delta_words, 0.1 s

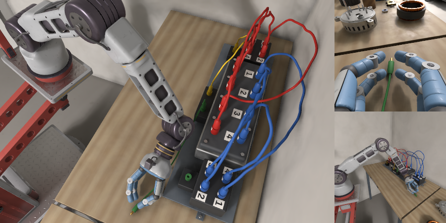R -80 813 199, -46 46 -76, -85 3 53, 15, tips 18 -15 146, 18 15 146, -18 16 146, -18 -15 147. Base. Camera 852, 0 85 53, 100 -1 0

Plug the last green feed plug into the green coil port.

R down 10 tipaway 0 close 15t500508497i500490496m500490496r500511495 B500500500
